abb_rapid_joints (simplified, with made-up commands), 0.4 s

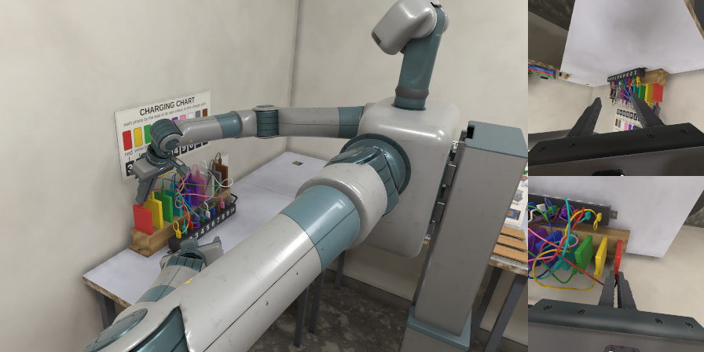R joints 82 -3 -86 69 -126 83 -107, 749 129 193, 46 0 -89, 0 100 0, 7. L joints 60 85 -98 137 -129 0 26, 438 218 191, 48 -79 -39, 75 60 -28, 69. Torso joints 764. Base. Camera -48 805 733, 44 -80 -41, -86 -50 6
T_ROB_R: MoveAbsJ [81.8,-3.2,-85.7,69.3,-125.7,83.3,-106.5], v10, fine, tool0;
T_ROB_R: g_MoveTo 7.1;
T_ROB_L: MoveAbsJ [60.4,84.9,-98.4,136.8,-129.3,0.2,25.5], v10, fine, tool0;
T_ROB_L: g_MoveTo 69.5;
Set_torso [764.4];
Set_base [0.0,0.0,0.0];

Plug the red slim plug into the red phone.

T_ROB_R: MoveAbsJ [81.5,-3.2,-85.9,69.7,-125.9,83.2,-106.1], v10, fine, tool0;
T_ROB_R: g_MoveTo 0.2;
T_ROB_L: MoveAbsJ [60.7,84.9,-98.7,136.7,-129.3,0.2,25.5], v10, fine, tool0;
